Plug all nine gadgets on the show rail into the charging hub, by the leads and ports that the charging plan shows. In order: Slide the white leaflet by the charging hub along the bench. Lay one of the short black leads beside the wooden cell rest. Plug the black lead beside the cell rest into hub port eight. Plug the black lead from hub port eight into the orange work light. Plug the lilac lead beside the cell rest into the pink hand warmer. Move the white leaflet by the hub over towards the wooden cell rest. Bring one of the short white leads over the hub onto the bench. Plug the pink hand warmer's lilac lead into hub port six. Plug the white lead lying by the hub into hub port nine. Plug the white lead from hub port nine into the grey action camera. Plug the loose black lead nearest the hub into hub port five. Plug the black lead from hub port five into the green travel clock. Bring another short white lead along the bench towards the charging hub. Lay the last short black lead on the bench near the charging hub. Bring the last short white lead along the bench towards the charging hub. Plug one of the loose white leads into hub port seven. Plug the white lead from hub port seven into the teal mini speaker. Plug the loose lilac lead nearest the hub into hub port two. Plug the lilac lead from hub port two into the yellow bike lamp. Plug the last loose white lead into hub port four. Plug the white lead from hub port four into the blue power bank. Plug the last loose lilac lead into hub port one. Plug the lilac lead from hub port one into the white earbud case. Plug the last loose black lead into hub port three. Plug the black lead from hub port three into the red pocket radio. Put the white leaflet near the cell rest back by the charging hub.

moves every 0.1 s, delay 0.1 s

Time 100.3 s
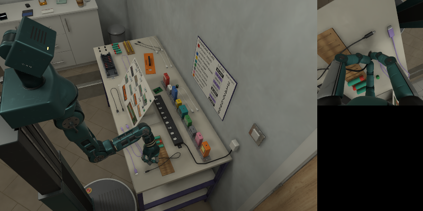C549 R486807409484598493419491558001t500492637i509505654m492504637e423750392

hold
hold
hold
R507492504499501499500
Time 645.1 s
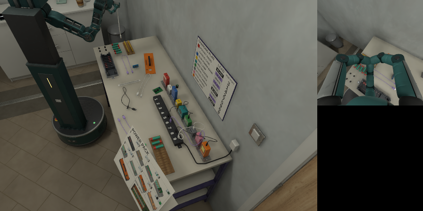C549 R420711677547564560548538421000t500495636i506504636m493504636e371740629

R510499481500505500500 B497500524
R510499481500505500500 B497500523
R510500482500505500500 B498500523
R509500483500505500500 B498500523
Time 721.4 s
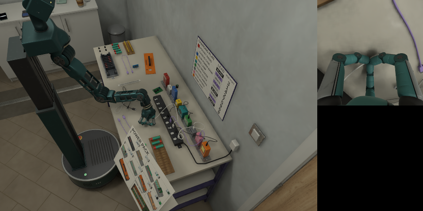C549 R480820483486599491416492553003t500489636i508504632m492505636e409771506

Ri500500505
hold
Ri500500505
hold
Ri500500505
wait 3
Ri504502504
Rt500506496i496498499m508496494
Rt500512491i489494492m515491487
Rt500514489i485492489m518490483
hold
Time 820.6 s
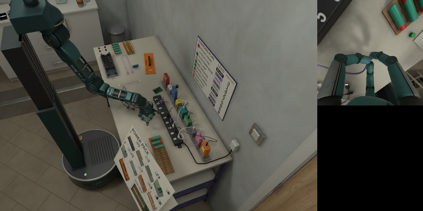C549 R482807478502599483420492441003t500492637i510506655m492504637e405742499

hold
hold
hold
hold
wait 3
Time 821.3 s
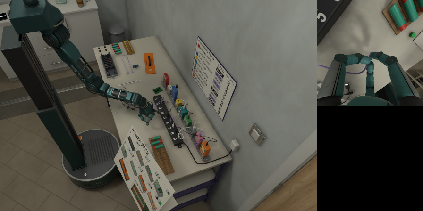C549 R482807478502599483420492441002t500492637i510506654m492504637e405742499

hold
hold
hold
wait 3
R501494502496494500500
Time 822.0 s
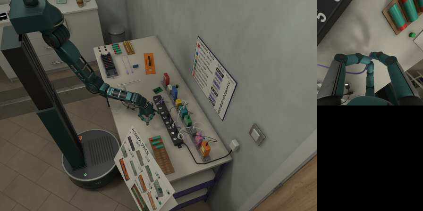C549 R482807478502599483420492441002t500492636i510506654m492505637e405742499

R502487503492487500500
R503479505487479500500
R503473507483474500500i506503500
R503470509481471501500i508504500
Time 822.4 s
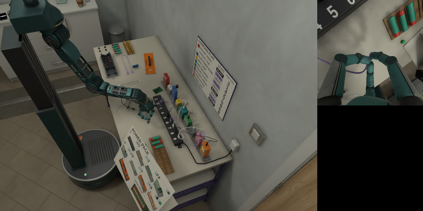C549 R483801479508595471435483426002t500492636i510506654m492505637e404742501

R503469509481471501500
R505468509481471501500i506503499
R505468509481472501500i499499498
R505468509481472501500i496498499
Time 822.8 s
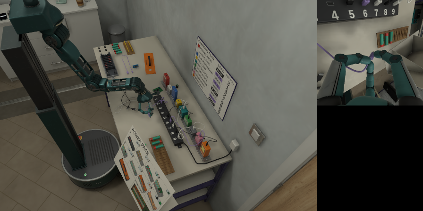C549 R485787483524584452469459414008t500492636i517510654m492505637e402744506

R505468509481472501500
R506468510481471501500
R507468511481471502500
R508468511481472502500
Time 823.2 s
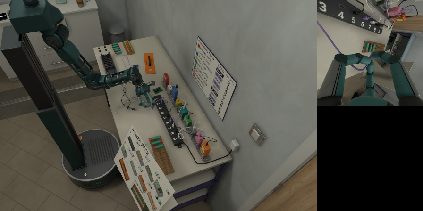C549 R488774487545570445505436423005t500492636i513508653m492505637e401744509

R509468511480472501500
R511469511480472501500
R512470512480472502500
R513469513480472502500
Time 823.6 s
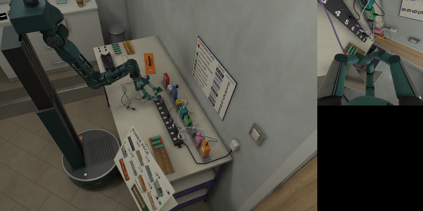C549 R493760491566556450532419452005t500492636i513508653m492505637e401744512

R514471514481471503500
R516472514481471503500
R518473515480472503500
R519474515480472504500
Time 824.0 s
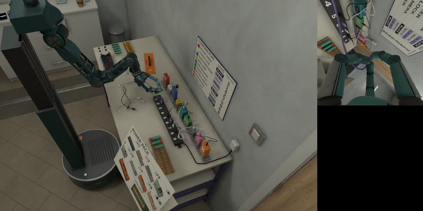C549 R499748497582547466548412493005t500492636i513508653m492505637e405742513

R520475516480472505500
R521478516480472505500
R522481516480472505500
R522483516480472506500
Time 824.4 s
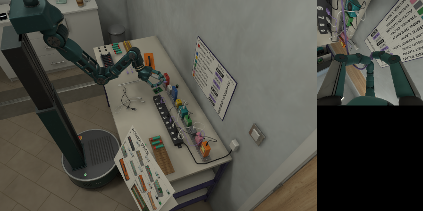C549 R508738505588546488547420537005t500492636i513508653m492505637e413738515

R522485516479472507500
R522489515479473508500
R523493515479473508500
R523497514480473508500
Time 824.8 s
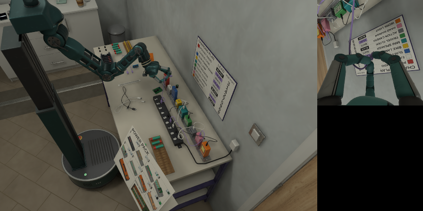C549 R517732512583555507532441574005t500493636i513508653m492505637e422732516

R522500513480473508500
R520504512479473509500
R519508511479474509500
R518512509480474509500
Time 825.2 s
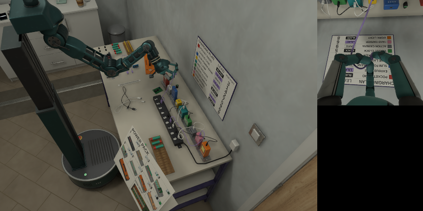C549 R526734517570569519504469595005t500493636i513508653m491505637e430724517

R517515508480474509500
R516519506479474510500
R514522505479474510500
R512524504480474509500
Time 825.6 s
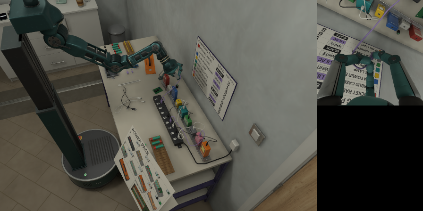C549 R533741520551584520470496595005t500493636i513508653m491505637e436717519

R509525503480474509500
R507523502482476508500
R505520501485480506500
R503516501489485504500
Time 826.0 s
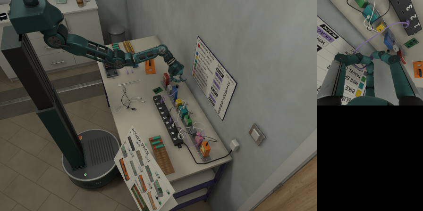C549 R536751521533594511438513577005t500493636i513508653m491505637e441710521

R501511501492489503500
R500506501
hold
R500500500500500500500
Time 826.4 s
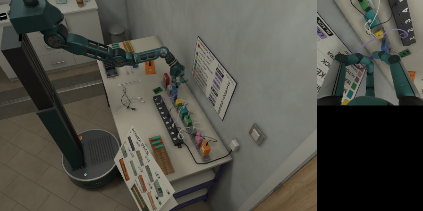C549 R536755521528596506428518567005t500493636i513508653m491505637e442708521

hold
hold
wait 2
R500504500e500503500
R500510500e500510500
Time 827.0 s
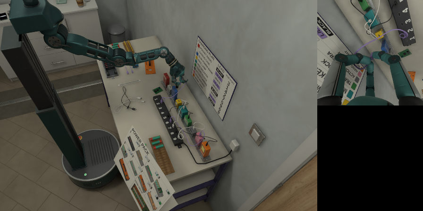C549 R536755521528596506427518567005t500493636i513508653m491505637e442707521

R500517500e500517500
R500522500e500521500
R500527500e500522500
R500526500e500522500
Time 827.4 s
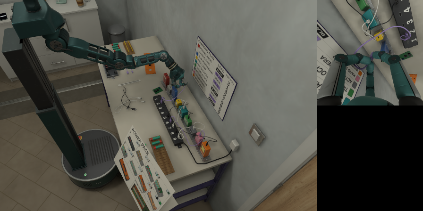C549 R536763521528596506427518567005t500493636i513508653m491505637e442713521

R500524500e500522500
R500521500e500522500
R500521500e500522500
R500521500e500522500
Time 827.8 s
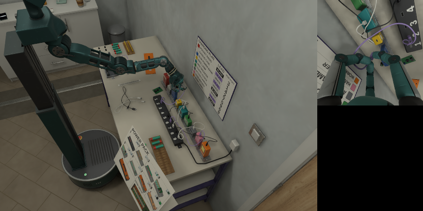C549 R536773521528596506427518567005t500493636i513508653m491505637e442723521

R500522500e500522500
R500522500e500522500
R500521500e500522500
R500521500e500522500
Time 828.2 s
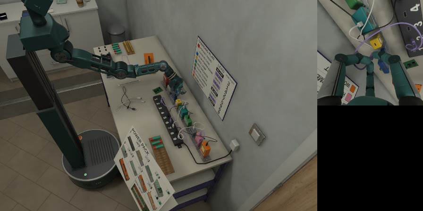C549 R536783521528596506427518567005t500493636i513508653m491505637e442732521

R500519500e500522500
R500515500e500521500
R500508500e500514500
hold
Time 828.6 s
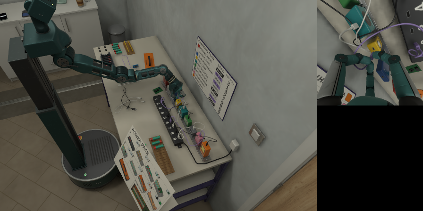C549 R536790521528596505427518567005t500493636i514508653m491505637e442741521

hold
hold
hold
Ri499499499
Ri494497498
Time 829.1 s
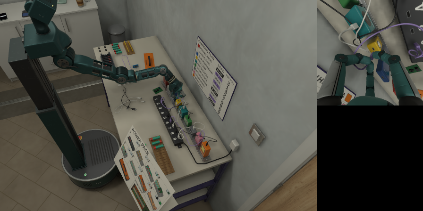C549 R536790521528596505427518567005t500493636i514508653m491505637e442742521

Ri492495498
Ri490494497
Ri489494496
Ri489494495
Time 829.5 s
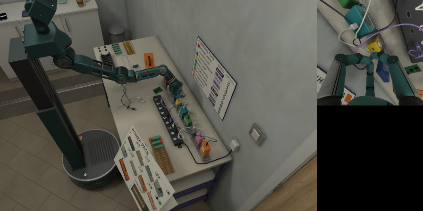C549 R536790521528596506427518567003t500493636i511506654m491505637e442742521

Ri489494494
hold
hold
hold
R501503500499500500500
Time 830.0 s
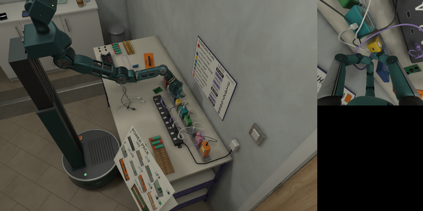C549 R536790521528596506427518567003t500493636i510506654m491505637e442742521

R501506499
R501507499498499500500
R502507499498499500500
R501506500
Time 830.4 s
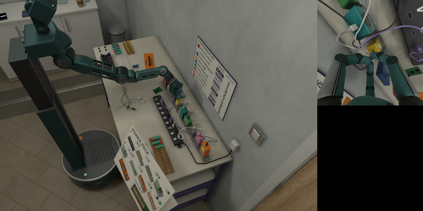C549 R537792521528596504427519566003t500493636i510506654m491505637e442742522

R501505500
R500505500
R500505500
R500504500
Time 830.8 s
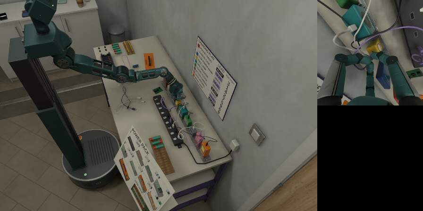C549 R537794521528596503427519565003t500493636i510506654m491505637e443741522

R499504500
hold
hold
R500501500
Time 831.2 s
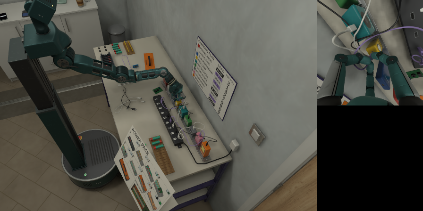C549 R537795521529596503427520565003t500493636i510506653m491505637e442741522

R500499499
hold
R500499499
hold
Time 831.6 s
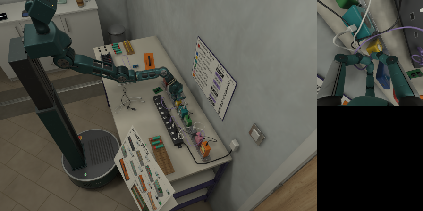C549 R537794520528596503427519565003t500493636i510506653m491505637e442741522

R500500499
R500502499
R500503500
R500504500
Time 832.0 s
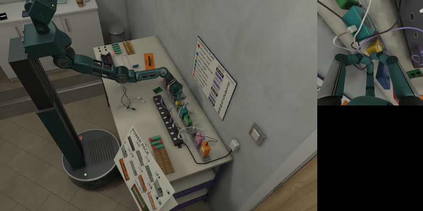C549 R537794520528596503427519565003t500493635i510506653m491505637e442741522

R500504500
R500505500
hold
hold
R500502500
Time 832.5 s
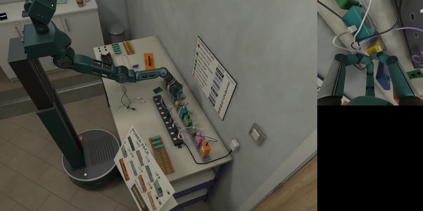C549 R537795520529596503427520565003t500493635i510506653m491505637e443741522

R499499500
hold
hold
R499499501
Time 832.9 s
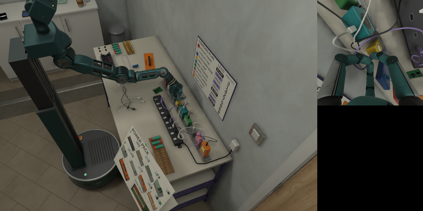C549 R537794520528596503427519565003t500493636i510506653m491505637e442741522

hold
R500501500
R501503500
R500504500
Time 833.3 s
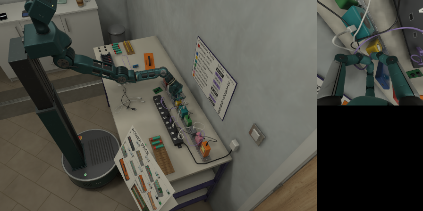C549 R537794520528596503427519565002t500493636i509505653m491505637e442742522

R500505500
hold
hold
R500501500
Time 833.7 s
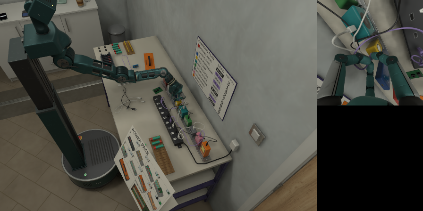C549 R537795520529596503427520565002t500493635i509505653m491505637e442741522

R500499500
R500498500
hold
R499499499
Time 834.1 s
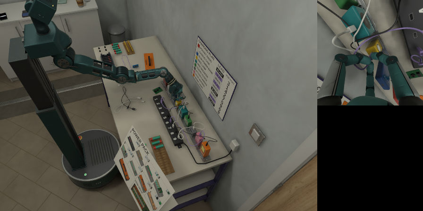C549 R537794520528596503427519565002t500493635i509505653m491505637e442742522

R499501499
R500502500
R500503500
R500503500
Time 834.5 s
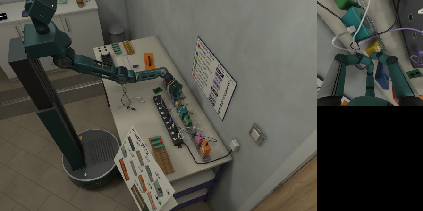C549 R537794520528596503427519565002t500493635i509505653m491505637e442742521

R500505500
hold
R500505500
hold
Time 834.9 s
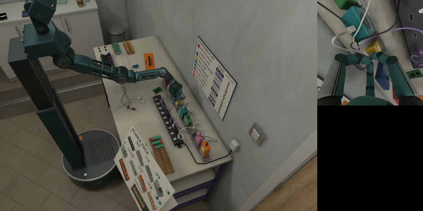C549 R537795520529596503427520565002t500493635i509505653m491505637e442742522

hold
R499506500
hold
R499507500
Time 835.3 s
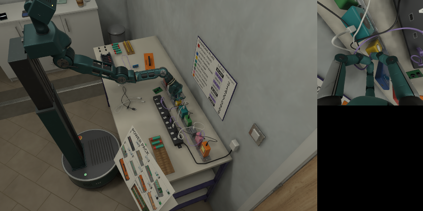C549 R537795520529596503427520565002t500493635i509505653m491505637e442742522

R499508500
R500509500
Ri502501500
R500510499i503502499
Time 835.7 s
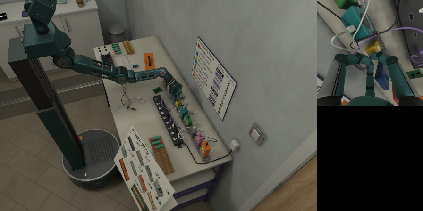C549 R537795520529596503427520565002t500493635i509505653m491505637e442742522

R500511498i504502499
Ri503502498
R498511497i501501499
R497511498i499499500
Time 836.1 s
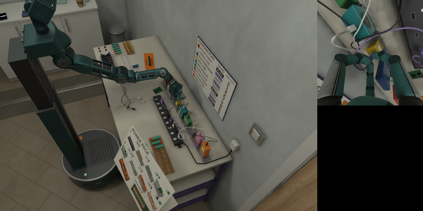C549 R537795521530595504427520565005t500493635i513507652m491505637e442742522

hold
R498511499
hold
hold
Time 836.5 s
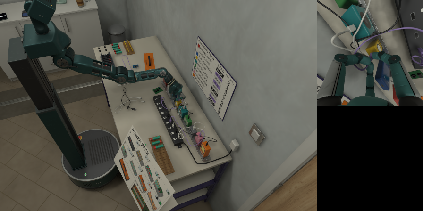C549 R537795521530595504427520565004t500493634i512507652m491505636e442742522

hold
R498507498
R498504498
R498501498
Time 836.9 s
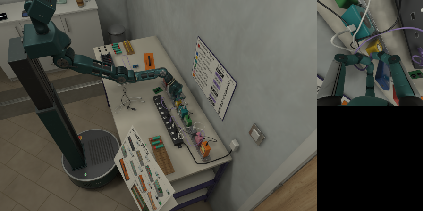C549 R537795521530595504427520565004t500493635i512507652m491505636e442742522

R498498499
R499496499
R499496500
R500497500i498499501
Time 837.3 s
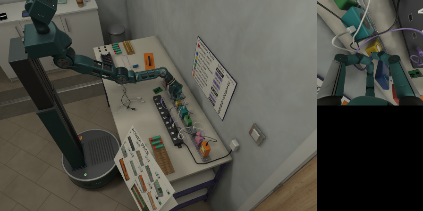C549 R536794520528596503427519565004t500493635i512507652m491505637e442743521

R500499500i497498502
Ri495497501
Ri495497500
hold
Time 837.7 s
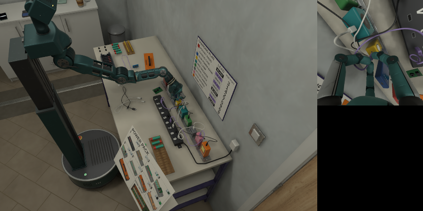C549 R536793520528596503427519565003t500493635i511506654m491505637e442743521

R501501501500502497500i496498497
R502501502500503495500
R502502502500502496500
R501501500
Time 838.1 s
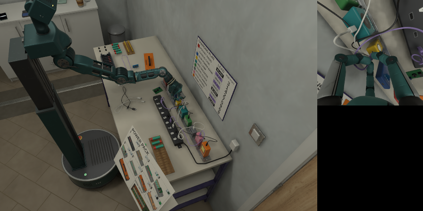C549 R537794520531595503429522567003t500493635i510506654m491505637e441744522

hold
R500501499
hold
hold
